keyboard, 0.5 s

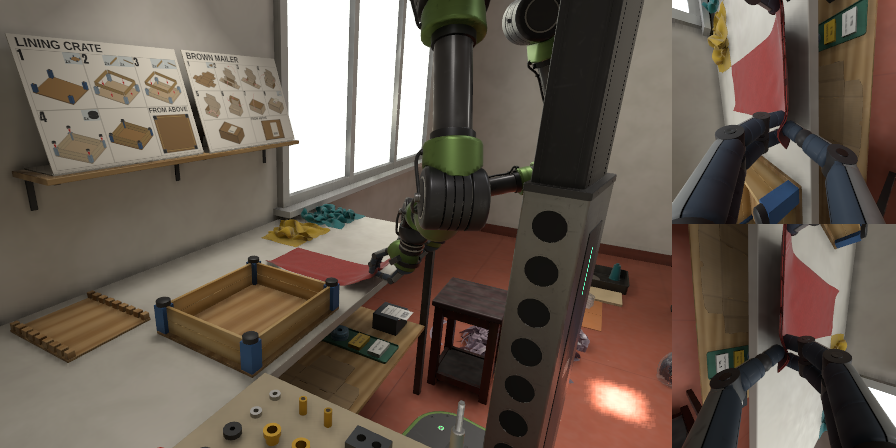R 195 483 1200, -76 63 19, -59 -78 21, 0, tips 0 -8 145, 12 6 147, -12 5 147. L 124 483 1082, -50 63 60, 45 78 -44, 0, tips 0 7 145, 12 -6 146, -12 -5 146. Base. Camera 553, 1 31 95, 100 -2 0

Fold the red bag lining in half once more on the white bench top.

R> d8 r113 s5 k1 e3 j5 thumb 0 4 -2 index 0 -3 -1 middle 0 -3 -2 L> d8 r113 s5 i5 q2 j1
